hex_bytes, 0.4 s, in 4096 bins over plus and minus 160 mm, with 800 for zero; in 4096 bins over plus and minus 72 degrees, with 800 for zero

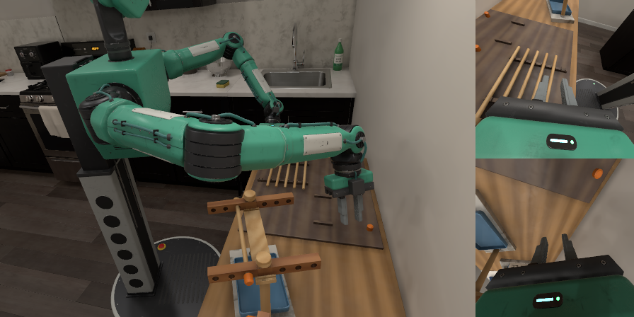R 257 534 566, 8 94 -32, 97 -1 23, 30. L 93 585 1046, -15 54 -83, -98 -1 18, 26. Base. Camera 1504, -4 51 86, 100 8 0

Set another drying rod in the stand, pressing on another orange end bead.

ADBBF79407F76337CFBAA4BF77052D7BC808827C43800800800
